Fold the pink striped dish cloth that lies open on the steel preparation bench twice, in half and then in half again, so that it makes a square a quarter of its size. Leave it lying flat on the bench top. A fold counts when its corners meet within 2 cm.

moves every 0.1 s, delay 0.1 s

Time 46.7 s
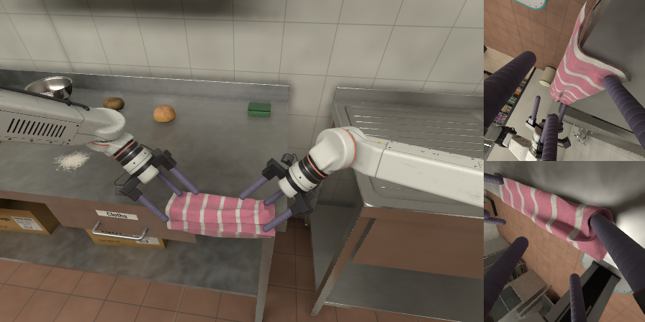C541 R509625352435576496549546574093e624565290 L461625357562576478474546585099e389521297

R503503519498501501500 L503502518498500500500
R503503516498501501500 L503502515498500500500
R502503509 L502502509
R501503503
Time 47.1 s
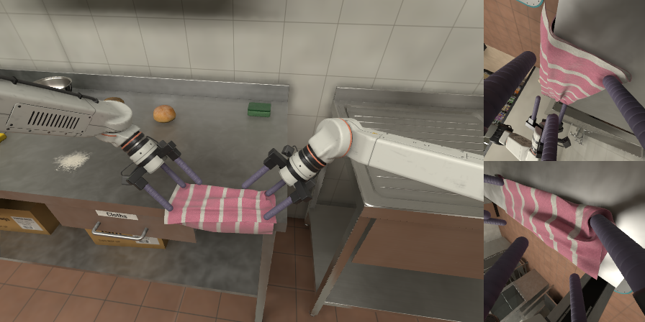C541 R510625358434575495549548573092e621566292 L462625364562575478474547584099e392523301

hold
hold
hold
hold
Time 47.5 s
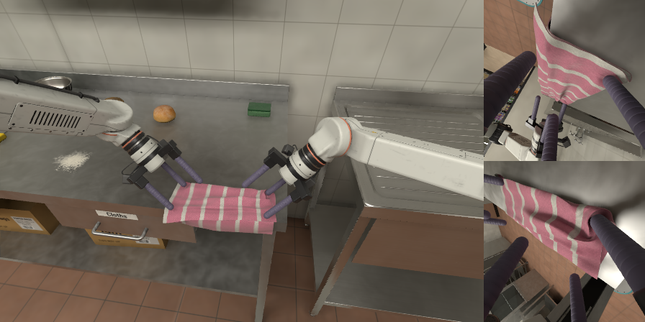C541 R510625358434575495549548573093e621566292 L462625364562575478474547584099e392523301

hold
R503499499501500500500
R506495498503500499500
R509490499504500499500
R510486500505500499500
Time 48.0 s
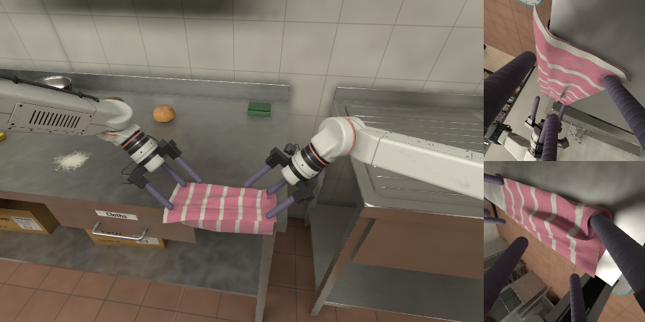C541 R512623358435576498549544575093e623565290 L462625364562575478474547584099e392523301

R509486501505500499500
R508488501504500500500
R505492500503500500500
hold
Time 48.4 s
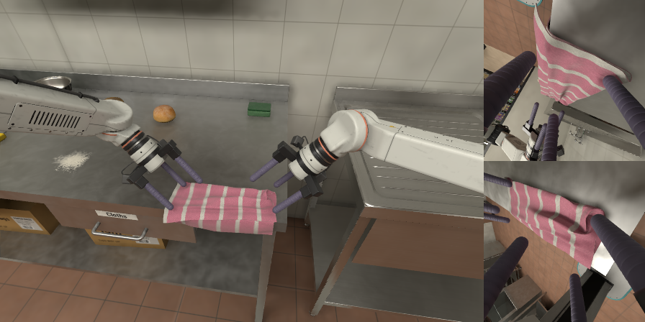C541 R516618359435576503550539578093e626562287 L462625364562575478474547584099e392523301

hold
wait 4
R499500500
hold
R500500499
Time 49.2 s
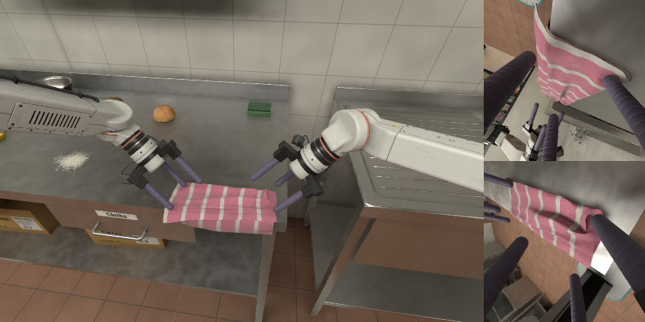C541 R515618359435576503550539578093e625562287 L462625364562575478473547584099e392523301

hold
R501500499
R504501497
R508502494
R510504492
